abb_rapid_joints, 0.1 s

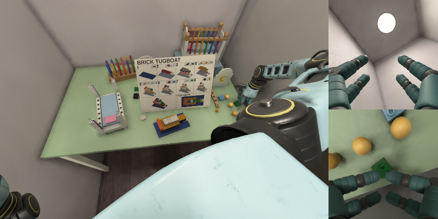R joints 43 95 -95 65 123 -46 8, 221 -688 36, 0 0 -100, 63 -78 0, 6, tips 19 -11 109, 19 11 109, -19 11 109, -19 -11 109. L joints -28 5 7 137 -9 64 98, 293 214 490, 14 -27 95, -2 -96 -27, 46, tips 19 31 131, 19 -32 131, -19 -31 131, -19 31 131. Torso joints 731. Base. Head -34 57. Camera 108 -41 659, 44 -31 -84, -57 -82 0
T_ROB_R: MoveAbsJ [42.6,95.0,-95.3,65.1,122.6,-46.3,7.8], vmax, fine, tool0;
T_ROB_R: g_MoveTo 6.0;
T_ROB_R: Set_thumb [18.6,-11.2,109.3];
T_ROB_R: Set_index [18.6,11.0,108.9];
T_ROB_R: Set_middle [-18.6,11.1,109.0];
T_ROB_R: Set_ring [-18.6,-11.0,109.0];
T_ROB_L: MoveAbsJ [-28.1,5.1,7.2,136.8,-9.5,64.2,98.4], vmax, fine, tool0;
T_ROB_L: g_MoveTo 46.2;
T_ROB_L: Set_thumb [18.6,30.9,131.2];
T_ROB_L: Set_index [18.6,-31.5,130.5];
T_ROB_L: Set_middle [-18.6,-31.5,130.5];
T_ROB_L: Set_ring [-18.6,30.9,131.5];
Set_torso [731.4];
Set_base [0.0,0.0,0.0];
Set_head [-34.5,57.3];

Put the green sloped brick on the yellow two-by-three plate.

T_ROB_R: MoveAbsJ [42.2,94.1,-96.0,64.2,124.0,-45.4,7.4], vmax, fine, tool0;
T_ROB_R: g_MoveTo 5.8;
T_ROB_R: Set_thumb [18.6,-11.1,109.3];
T_ROB_R: Set_index [18.6,11.4,109.0];
T_ROB_R: Set_middle [-18.6,11.3,109.1];
T_ROB_R: Set_ring [-18.6,-11.4,108.9];
T_ROB_L: g_MoveTo 46.5;
T_ROB_L: Set_thumb [18.6,31.7,130.5];
T_ROB_L: Set_index [18.6,-31.8,130.6];
T_ROB_L: Set_middle [-18.6,-31.8,130.6];
T_ROB_L: Set_ring [-18.6,30.8,131.5];
Set_base [-0.1,0.1,0.0];
